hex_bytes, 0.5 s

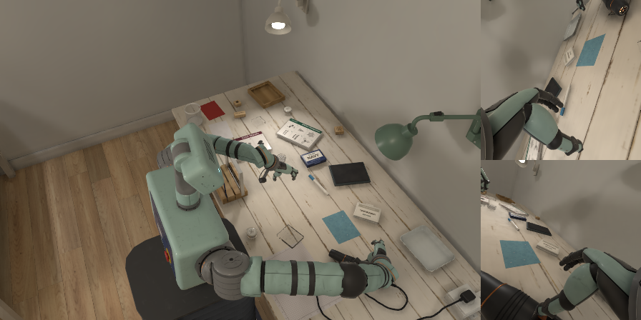R 385 1381 779, -20 91 37, 56 -20 80, 72, tips 14 -3 104, 18 82 105, 3 82 106. L 101 1338 1113, -2 97 22, -100 0 -6, 62, tips 13 -2 105, 18 -77 106, 3 -77 105. Base. Camera 1462, -4 74 67, 100 6 0

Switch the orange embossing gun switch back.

7998177B880080080017F8008008008008008008008008007FE7FA805800800800393800800800800800800800800800800800800
